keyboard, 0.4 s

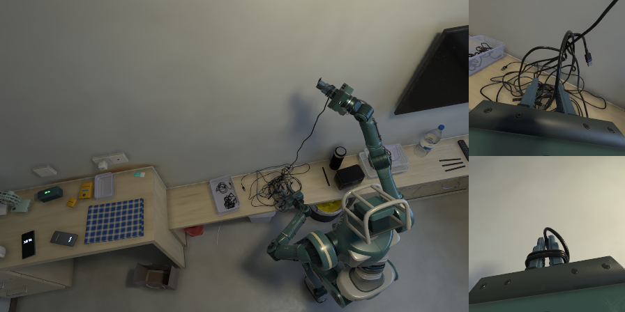R 290 990 903, -79 -23 57, 27 -96 -1, 9. L 199 1841 814, -49 31 82, 86 0 51, 33. Base. Camera 1998, -6 86 50, 100 7 0

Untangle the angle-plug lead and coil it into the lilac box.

R> x9 L> a16 f7 w17
